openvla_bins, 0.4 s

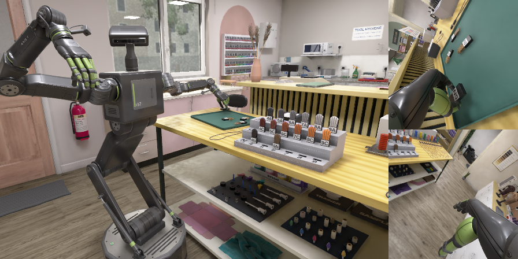R -346 -144 762, 2 96 28, 81 15 -57, 96, tips 15 -12 123, 21 106 124, 4 106 125, -13 107 122, -28 104 102. L 234 -165 1860, 35 83 44, -55 -20 81, 15, tips 15 -25 124, 15 -66 125, 7 -44 67, -10 -40 60, -21 -40 54. Base. Camera 421, -2 -96 -28

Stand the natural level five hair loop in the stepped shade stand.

128 128 128 128 128 128 255 128 128 128 128 128 128 128 128 128 128 128 128 128 128 128 122 126 98 125 74 117 1 128 128 128 128 128 128 128 128 126 128 128 127 127 128 126 128 128 128
